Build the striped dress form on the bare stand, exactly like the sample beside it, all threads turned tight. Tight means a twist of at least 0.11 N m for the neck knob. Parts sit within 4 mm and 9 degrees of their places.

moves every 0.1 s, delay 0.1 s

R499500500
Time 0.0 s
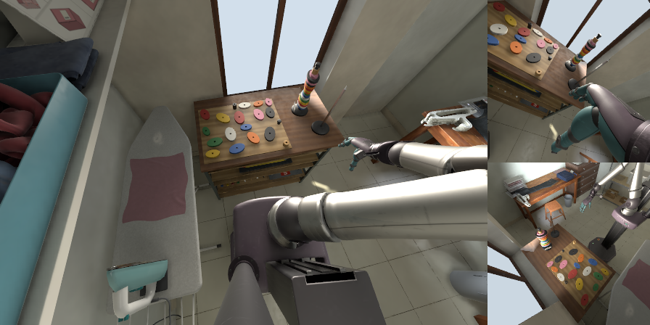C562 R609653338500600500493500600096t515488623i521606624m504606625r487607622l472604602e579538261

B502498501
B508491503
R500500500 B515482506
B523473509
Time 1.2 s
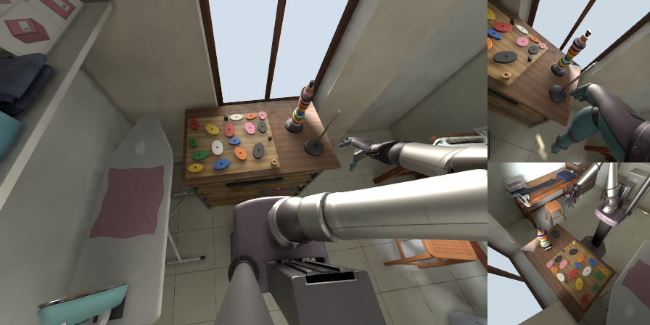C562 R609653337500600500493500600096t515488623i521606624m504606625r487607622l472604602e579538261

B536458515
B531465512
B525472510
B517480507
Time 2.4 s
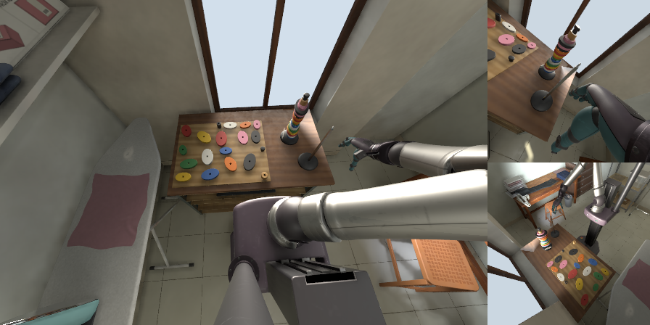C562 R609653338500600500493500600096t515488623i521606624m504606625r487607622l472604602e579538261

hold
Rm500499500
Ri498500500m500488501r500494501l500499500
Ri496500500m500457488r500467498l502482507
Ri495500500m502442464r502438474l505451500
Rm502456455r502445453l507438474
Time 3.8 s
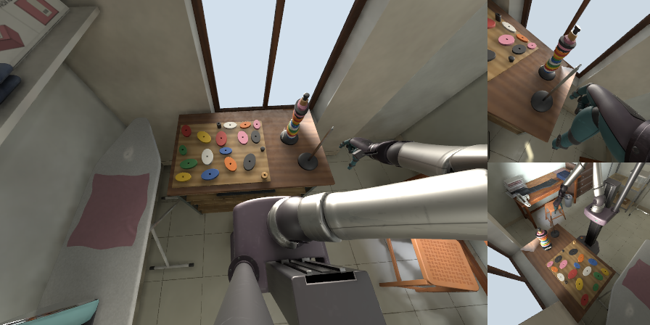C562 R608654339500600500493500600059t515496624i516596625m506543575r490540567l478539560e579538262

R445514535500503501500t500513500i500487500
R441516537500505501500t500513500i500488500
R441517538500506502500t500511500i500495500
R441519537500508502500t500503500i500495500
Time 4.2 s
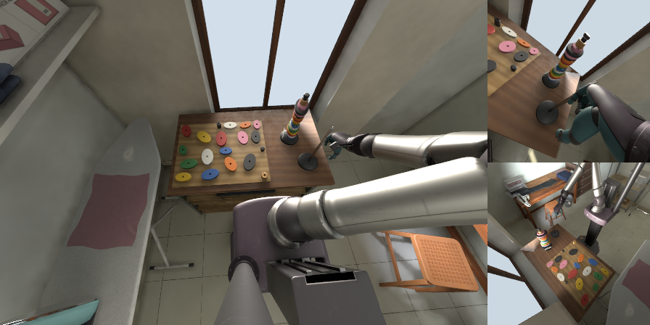C562 R589659351499600500497500600033t515513624i516579625m506543575r490540567l478539559e581539271

R441520538500510502500t500502500
R440520537501513503500i500497500
R441520537501516503500t501514498i501485498m500500498r500500498l501501499e515524550
R441519537501518504500t500505500i500495500m500500499r500500499l501500500e514529554
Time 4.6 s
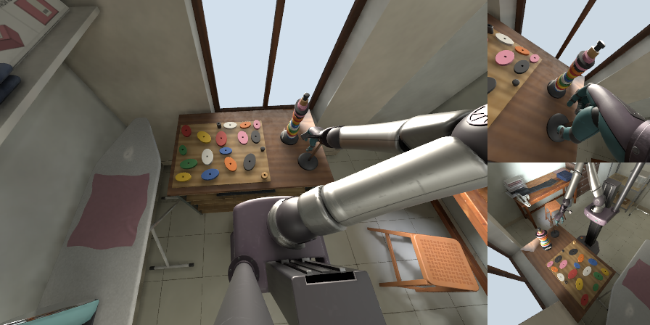C562 R570665363496600500509500600028t515517624i516576625m506543574r490540567l478539559e585544286

R441519537501519504500t500499500i499503500m500500501
R442519537501521504500m500500501l500500501
R441519536502522505500
R441519536502523505500e486540568
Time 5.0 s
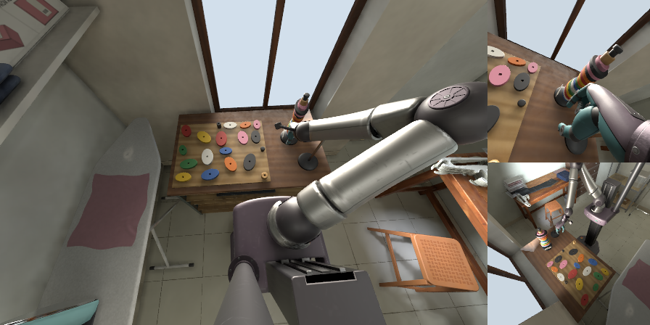C562 R553671375492600502528500596025t515519624i515574625m506543574r490540566l479539559e586552301

R441519536503523505500e479541566
R441519536503522505500e471542564
R442519536504521505500e464542559
R441519536504519505500e459542554
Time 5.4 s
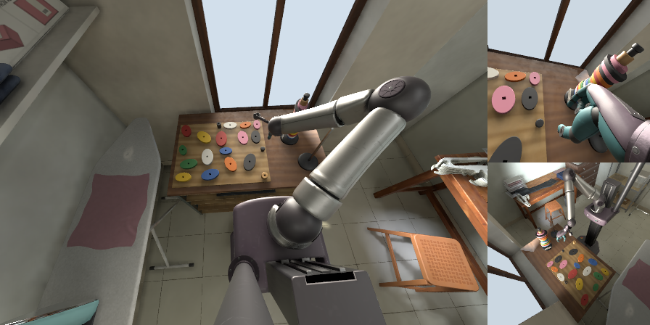C562 R531679389486599508554501584027t515518624i515576625m506543574r490540566l479539560e578569327

R441519536505518505500e456542549
R441519535505516505500e453542544
R442519535506515505500
R442520535506513505500
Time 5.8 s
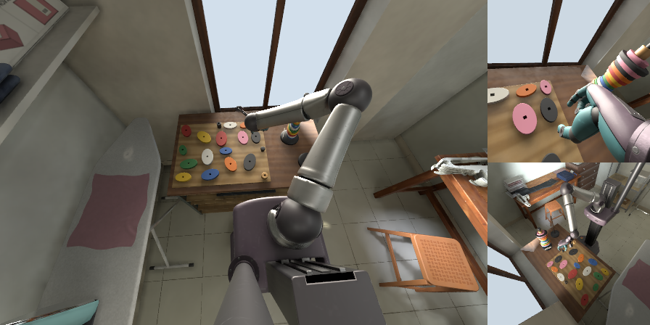C562 R514684400483597515569500573027t515518624i515576625m506543574r490540566l479539560e567579339

R442520536506510505500
R442519536506507505500
R442519536506505504500
R442518536506502504500e448541513
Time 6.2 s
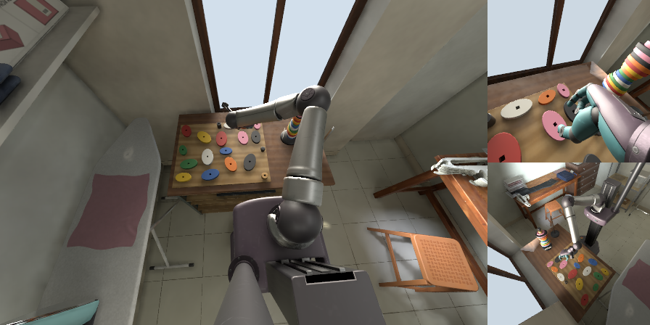C562 R492692414480595524578500563027t515518624i515576625m506543574r490540566l479539560e545595351

R442518537505499504500
R443518537505496504500
R444520537504494503500
R446524536504493503500
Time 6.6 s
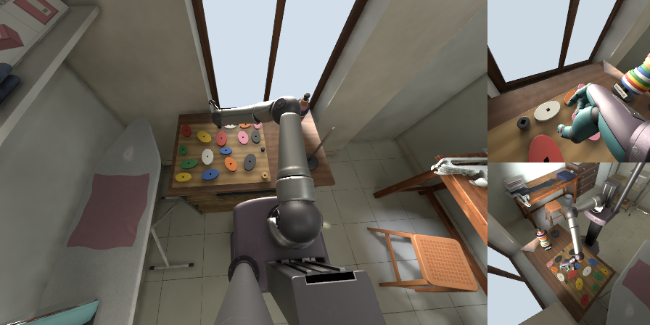C562 R472698426476593529578501563027t515518624i515576625m506543574r490540566l479539560e528608353

R453527531504494502500
R466529522503495502500
R480525513
R492516507
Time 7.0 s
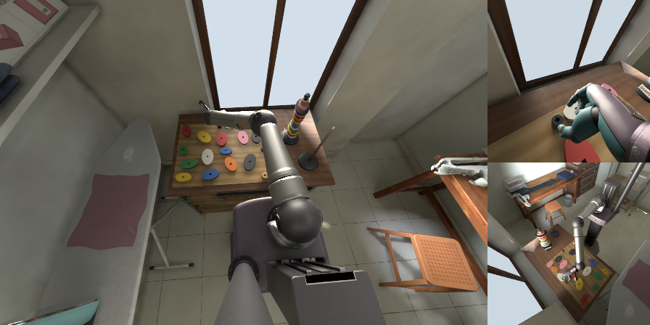C562 R457708436472591530573500568027t515518624i515576625m506543574r490540566l479539560e513622350

hold
hold
hold
hold
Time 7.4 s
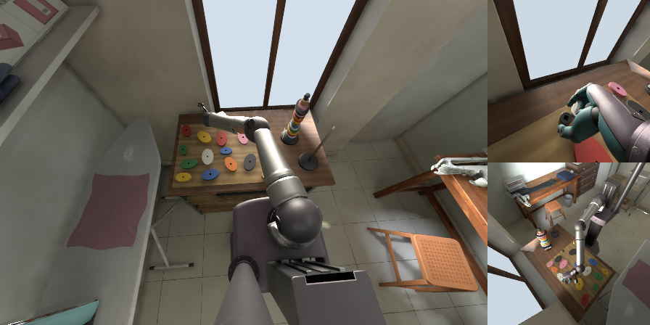C562 R455711437471591530573500569027t515518624i515576625m506543574r490540566l479539560e511624349

hold
hold
R502497498
hold
R502497498
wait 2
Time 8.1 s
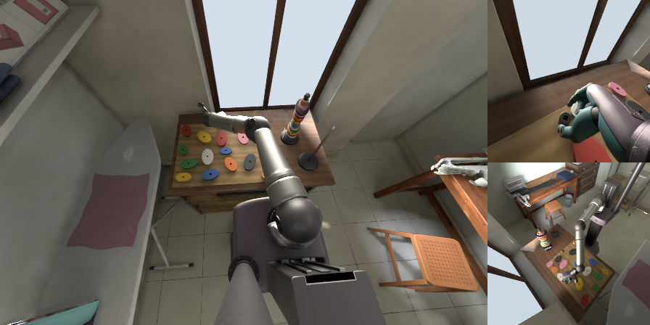C562 R456710437471591530573500569027t515518624i515576625m506543574r490540566l479539560e512624349

R502510498t500505500i500496500
R502520498
R502523498t500505500i500496500
R501517499t500504500i500496500
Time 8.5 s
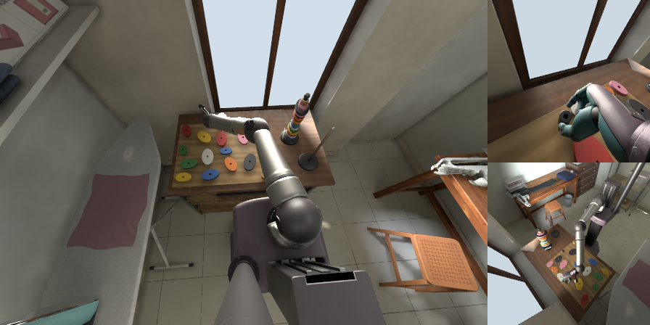C562 R456714437471591530573500569021t515522624i515573625m506543574r490540566l479539560e511626349

R501509499t500504500i500496500
Ri500496500
Rt500504500i500496500
Ri500496500
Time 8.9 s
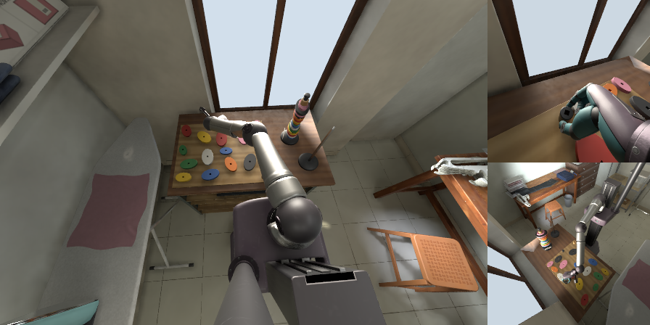C562 R456718437471591530573500569015t515526625i515569626m506543574r490540566l479539560e510629348

Rt500501500i500498500
Rt500508498i501492498m500500498r500500499l500500499
Rt501514496i502486496m500500497r500500497l501500497
Rt501516495i502484495m500500497
Rt501517495i502483495m500500497r500500497l501501497
R501496499500499500500m500500497r500500497l501501498
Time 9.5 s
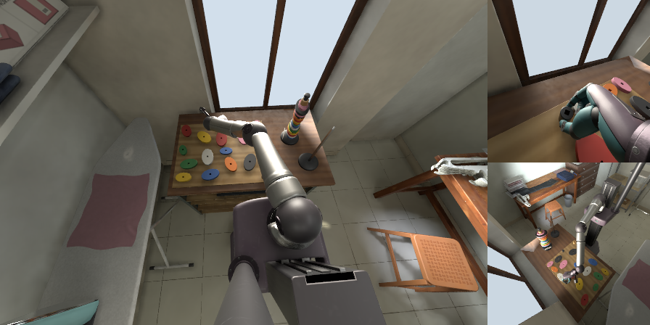C562 R456718437471591530573500569012t515528624i516567625m506543571r490540563l479539557e510629348

R503485496500497500500t501514497i502486497m500500497l500500498
R505471492500494500500t501508498i501491498m500500497r500500497l500500498
R510457485501488501500t501507499i501493499m500500497l500500498
R515451477500482500500i500493498m500500497r500501497l500501498
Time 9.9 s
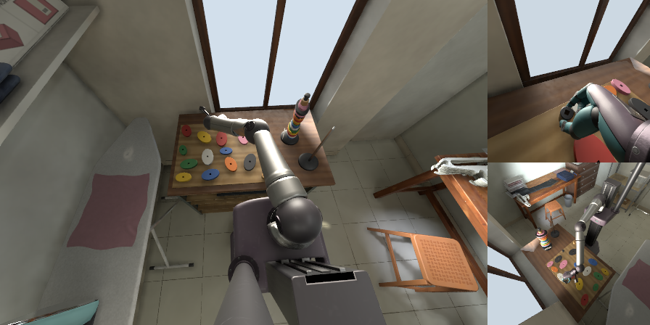C562 R456713436470591529570500572013t515527624i516568625m506543567r490540560l479540554e516621351

R520452470500478500500i501492498l500501498e562443508
R522456467500476500500t501510497i501490497m500501498r500501498e562448502
R526459465500475500500t501512497i502489497r500501499l500501499e563452496
R531459465499475500500t501514496i501487497m500501498r500501499l500501499
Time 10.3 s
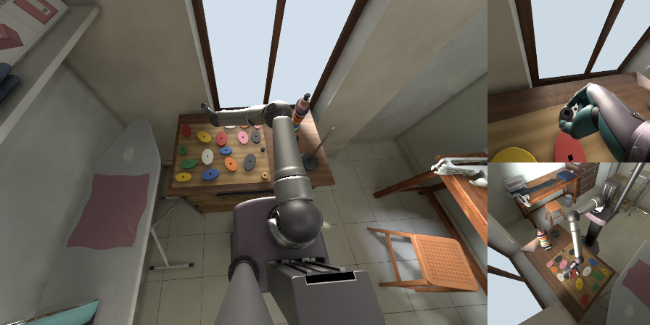C562 R462697426464591522551499586013t516527624i515567625m506544564r490541557l478541552e536603352

R540460466499477500500t501515496i502486496m500501499r500501499
R547460467499479500500t501517495i502484495r500501499
R553463470500481501500r500501499
R557465472500484501500e558457467
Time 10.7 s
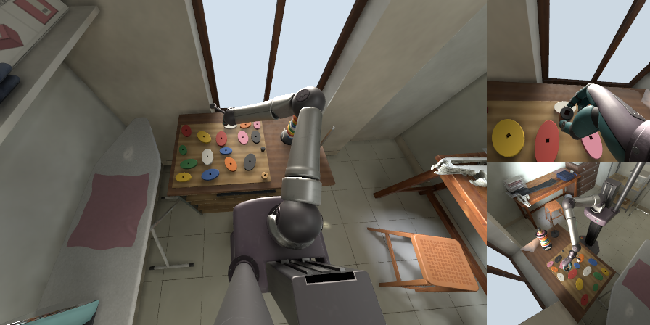C562 R472686417460591513530500595013t515528624i515567625m506545563r490542556l478542551e552590348

R560467475500486500500i502484496e553459463
R562468477499488500500e545458459
R563470478499490500500e536457457
R564471480499492500500e525454455
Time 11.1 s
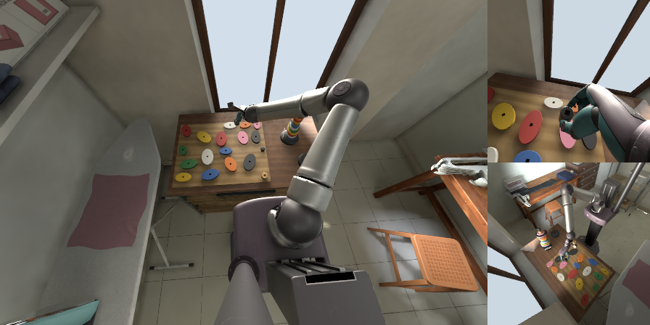C562 R494674407459591505512500599013t515528624i515567625m506545563r490543556l478542551e573573333

R564473481500493500500e512451455
R565474482500493500500e494447458
R565474482500494500500t501511497i502489497e478445461
R565473482500494500500t500506498i501493498
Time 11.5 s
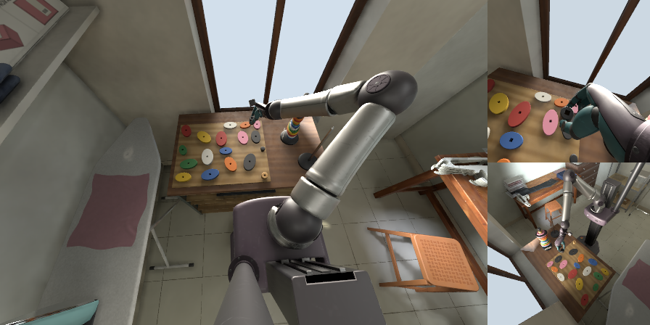C562 R512666402458591502504500600013t515528624i515567625m506545563r490543556l478542551e576561322

R565472483500495501500
R565472483500495501500
R565473483499495500500t501508499
R565473483499495500500
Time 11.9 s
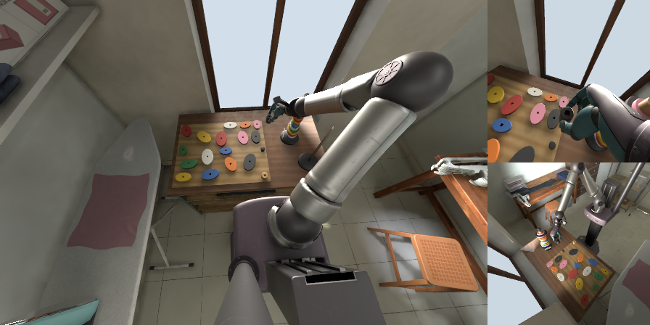C562 R537656396458591500497499600014t515527624i515567625m506545563r490543556l478542551e568545308

R565473484
R565473484500497500500
R566473485
R566473486500498500500
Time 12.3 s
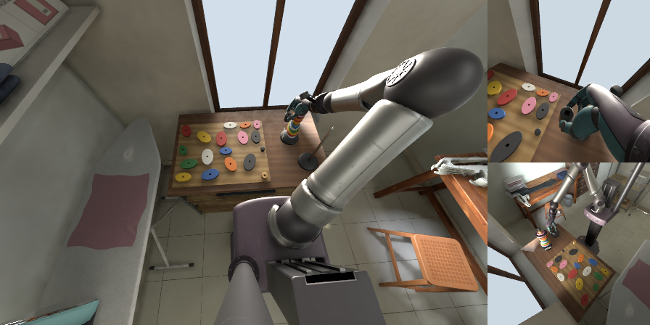C562 R558647391458591497493500600014t515527624i515567625m506545563r490543556l478542551e569541302

R565474486
R565474485
R565476483
R565478479
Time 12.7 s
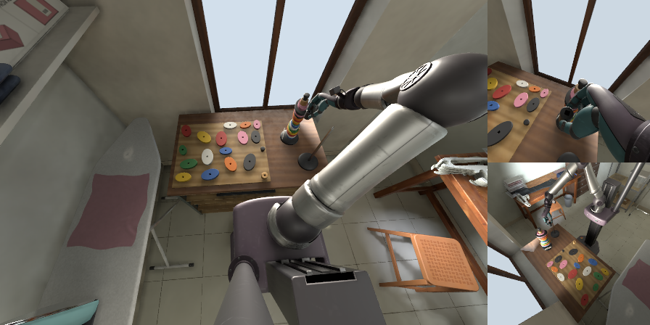C562 R577639387458591497492500600014t515527624i515568625m506545563r490543556l478542551e572541299

R563483474
R560487470
R550493470
R538497473e511505495
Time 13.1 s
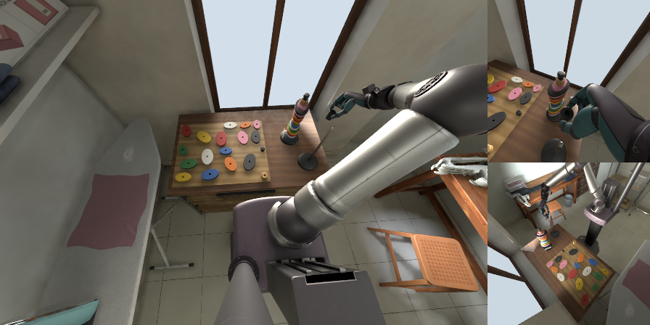C562 R598633380458591497492500600014t515527624i515568625m506545563r490543556l478542551e577543296

R521499481
R509499490
hold
hold
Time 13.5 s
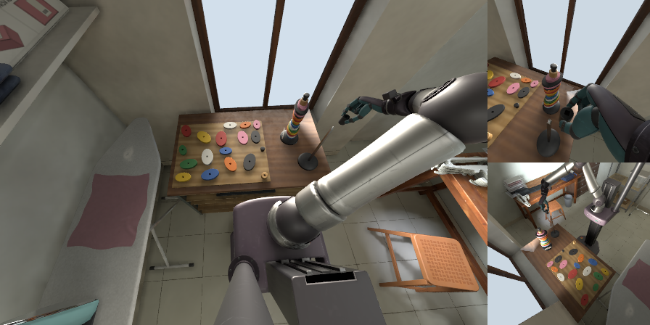C562 R608633373458591497492500600014t515527624i515568625m506545563r490543556l478542551e580544294

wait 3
R498500499
R497500499
hold
hold
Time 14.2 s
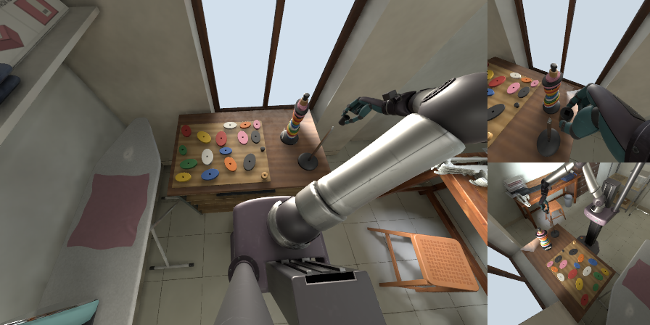C562 R608633373458591497492500600014t515527624i515568625m506545563r490543556l478542551e580544294

hold
hold
R488499494
R477499490
R473502488
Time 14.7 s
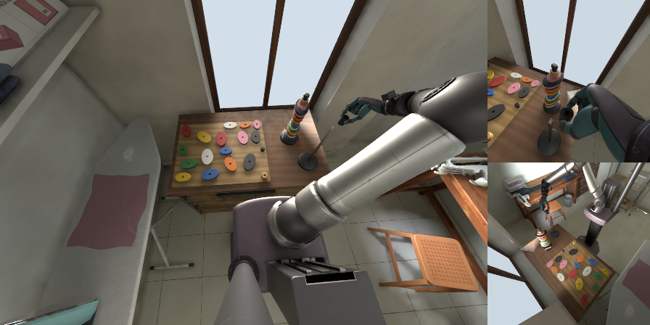C562 R605633372458591497492500600014t515527624i515568625m506545563r490543556l478542551e578543293

R477506490
R486513493
R493520497
R498527498
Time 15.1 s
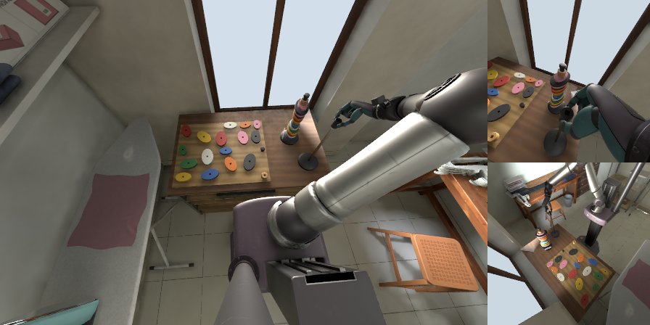C562 R600636370458591497492500600014t515527624i515568625m506545563r490543556l478542551e576541292

R499534499
R499545499
R499557499
R499566499
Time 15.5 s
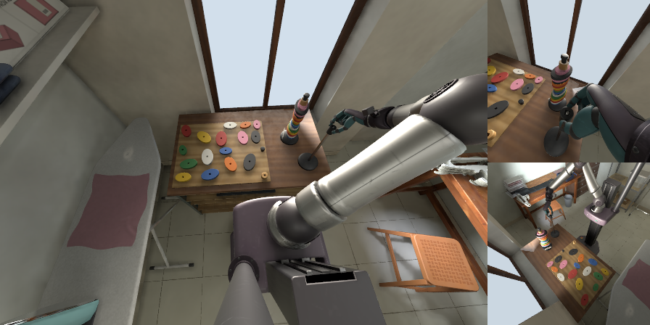C562 R599648370458591497492500600014t515527624i515568625m506545563r490543556l478542551e581545294

R499570499t500509498
R499571499t500511497i501491498
R499571498t501512497i502489498
R499571498t501510497i502491498
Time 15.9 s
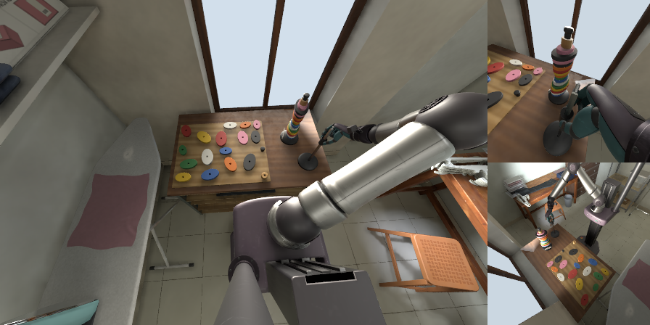C562 R599674370457590496492500600014t515528624i515568625m506545563r490543556l478542551e595560300

R499571499t500508498i501492498
R499571499t501510498i501490498
R499570499t501512497i501489497e524555511
R499562498t502514497i502487497e519551510
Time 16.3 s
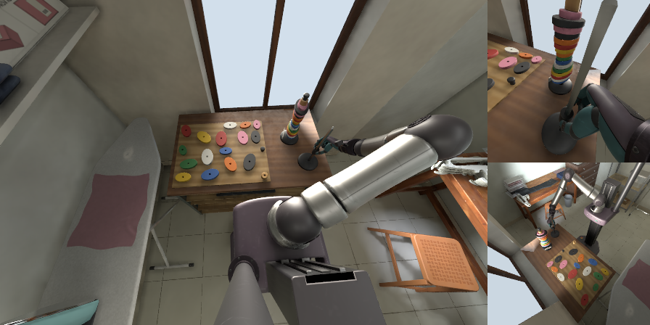C562 R599698370457590496492500600014t515528624i515568625m506545563r490543556l478542551e604578304

R499552499t502515496i502485496
R499539499t502517495i502484495
R499528499t501515496i502485496
R499516499t500509498i501491498
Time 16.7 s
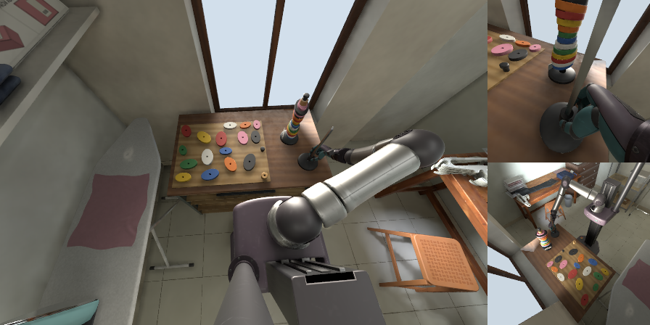C562 R599714370458590496492500600013t515528624i515567625m506545563r490543556l478542551e608591306

Rt500507499i501493499
Rt501507498
hold
hold
Rt500504499i500496499
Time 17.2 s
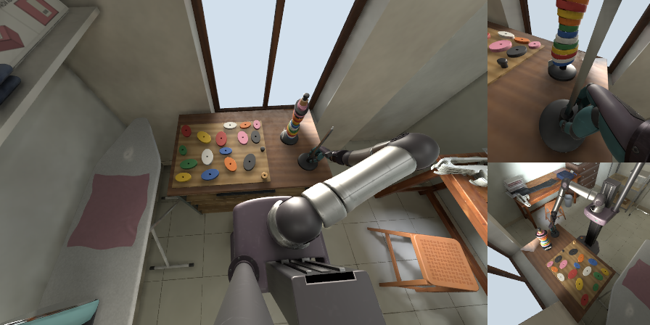C562 R599716370458591497492500600014t515527624i515568626m506545563r490543556l478542551e609593306

R500497499t500500501i499500500
R502485500t500498500i500502500
R504469501t500496500i501504500
R506450502500499500500t500489500i501510500m500500502r500499502l500499501
R505437504500498500500t500478500i500521500m500499507r500497503l500500503
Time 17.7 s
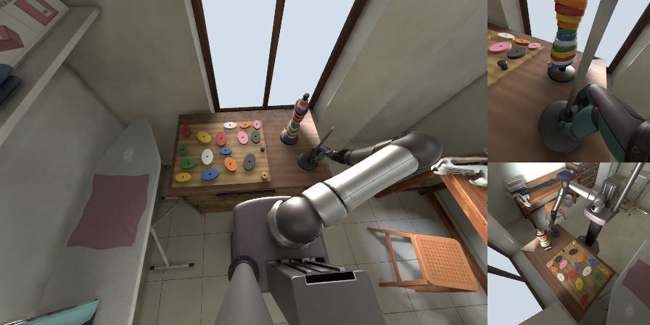C562 R600712370458591497492500600018t515525624i515570626m506545563r490543556l478542551e608590306

R505429505500497500500t500477500i500522500m500498508r500498506l500499504
R504427506500497500500i500515499m500499507r500499504l501497504
R504426506500497500500m500500505r500500503l501498505e470451497
R502426506500497500500i500501500r500500502
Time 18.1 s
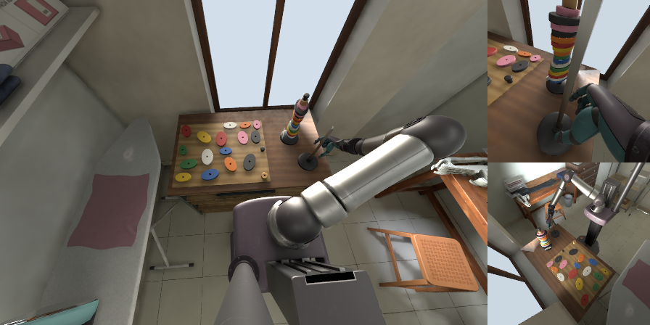C562 R602687372458591496489500599053t515500625i515594625m506543572r490540561l478539556e599569304

R500425505500496500500r500500502
R497425504500495500500r500500502l500500502
R489427502500494501500r500500502
R480431499500492501500r500500502
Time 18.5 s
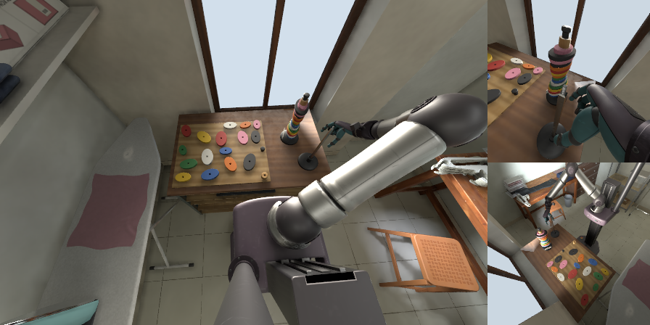C562 R603666374459591494486500599055t515499624i515594626m506544574r490540564l478539559e591558302

R466442494500489501500
R453456489500486500500
R441476484499485500500
R434492481499484500500
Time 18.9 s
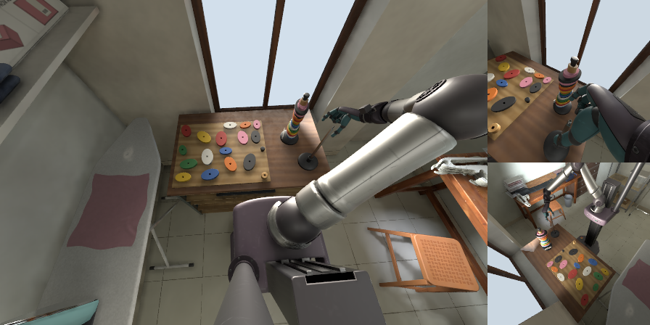C562 R594645373459591490475500597055t515499624i515594626m506544574r490540566l478539560e581547298

R431506479500485500500
R430514480500486500500
R431519480500488500500
R431521482500489501500
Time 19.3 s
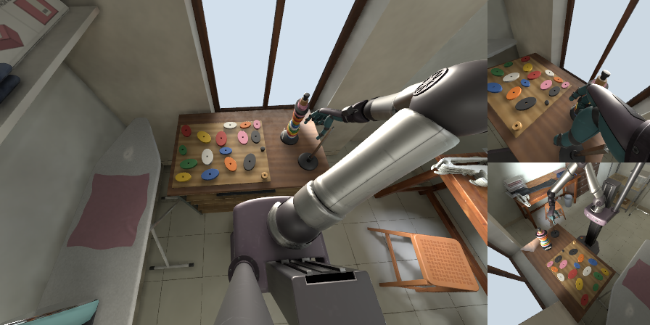C562 R569646366462591482457500590055t515499624i515594626m506544574r490540566l478539560e572540295

R432523484500491501500
R432524485500493500500
R432526487500495500500
R432527488500496500500
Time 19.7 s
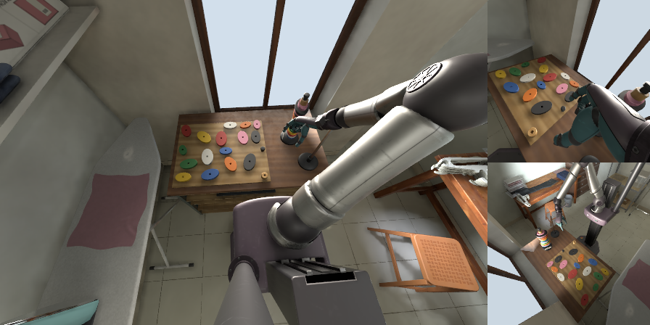C562 R549653361464591478449500586055t515499624i515594626m506544574r490540566l478539560e570540297

R433529489500497500500
R433530490e503514525
R434531491
R436530491
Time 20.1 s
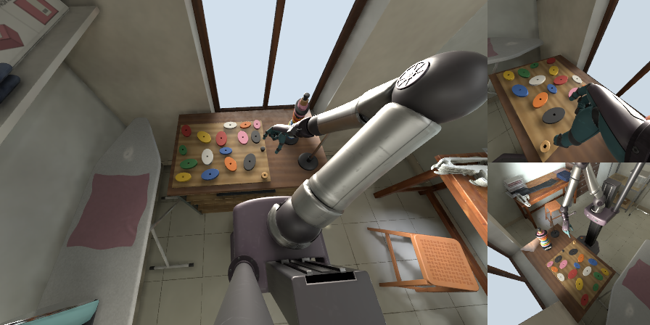C562 R524664358465591476445500584055t515499624i515594626m506544574r490540566l478539560e571544305

R448525492500501500500
R461519493
R472514495501502500500
R475513495e537540512
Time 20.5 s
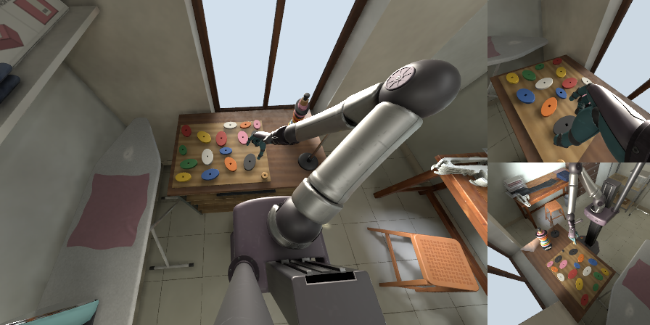C562 R507672355465591476446501584055t515499624i515594626m506544574r490540566l478539560e578554313

R475514494500501500500e557564508
R474514494500501500500e568590505
R472514495500502500500e562600505
R471514497501503500500e537589511
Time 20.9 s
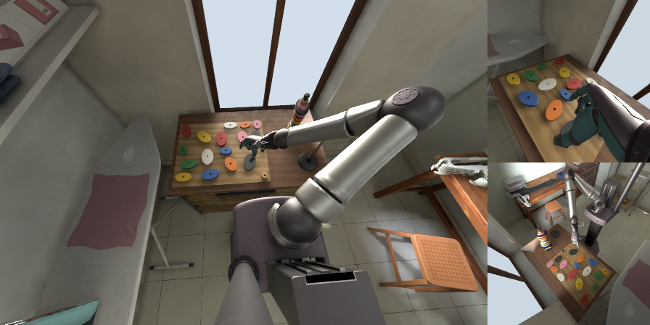C562 R500677354465591476446501584055t515499624i515594626m506544574r490540566l478539560e592570315

R469516498501504500500e514571518
R460522495501504500500
R450529493501506500500
R442535490501507500500e474600534
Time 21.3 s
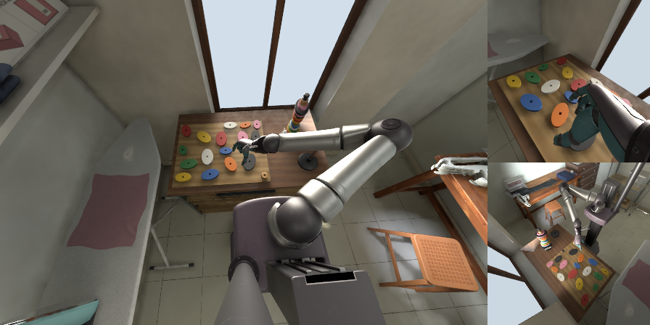C562 R489682353464591478449501586055t515499624i515594626m506544574r490540566l478539560e600597321

R439538489501509500500e462598532
R439540488500509500500e452591527
R440542488500510500500
R443545488500510500500e441561522
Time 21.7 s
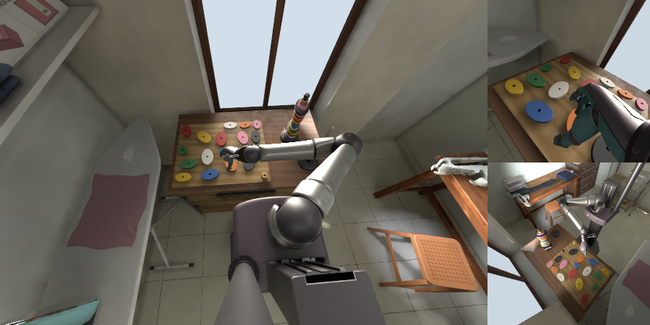C562 R470695350462591481457500590055t515499624i515594626m506544574r490540566l478539560e590628331

R447547489501509500500e436538525
R458544491501507500500e446524520
R471539493501505500500e459516513
R485526495e476510506
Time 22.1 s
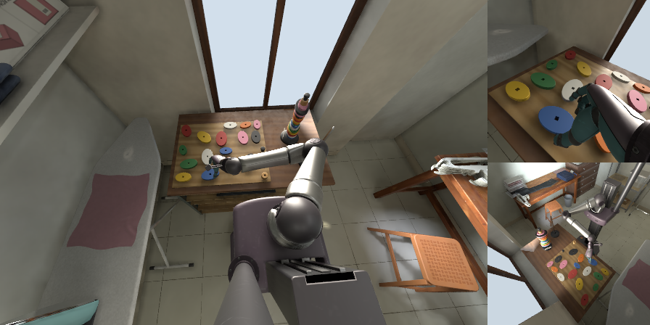C562 R452710347461591485466501594055t515499624i515594626m506544574r490540566l478539560e570644339

R494514497e488504503
hold
hold
hold
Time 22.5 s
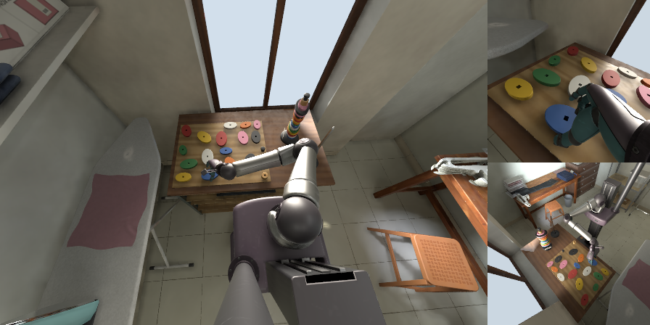C562 R448717346460591487469500595055t515499624i515594626m506544574r490540566l478539560e564647341

hold
hold
R502499500
R502498500
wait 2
R501499500
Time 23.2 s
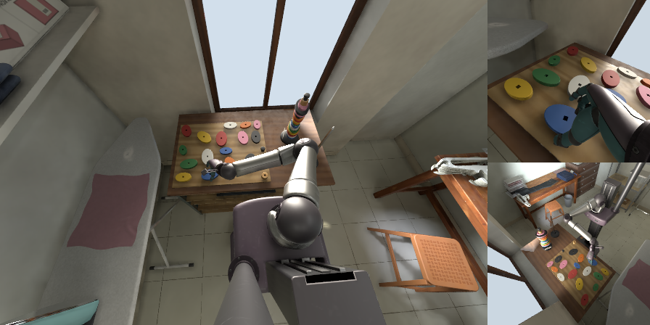C562 R448717346460591487469500595055t515499624i515594626m506544574r490540566l478539560e564647341

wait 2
R502509499t500504500i500496500e497498502
R502517500e494496504
R502519500t500504500i500496500e493497504
R501514500t500504500i500496500
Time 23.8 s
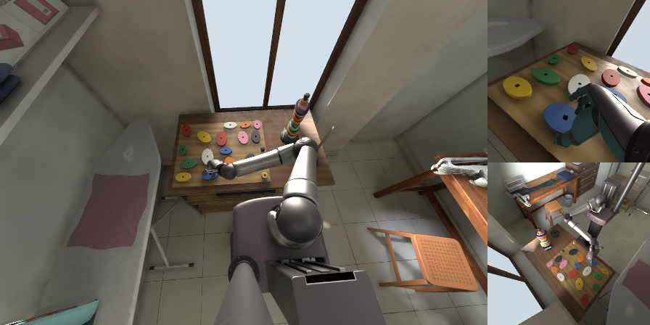C562 R449719346460591487469500595051t515502625i515591626m506544574r490540566l478539560e564646341

R501508499t500504500i500496500
Rt500504500i500496500
Rt500504500i500496500
Rt500504500i500496500
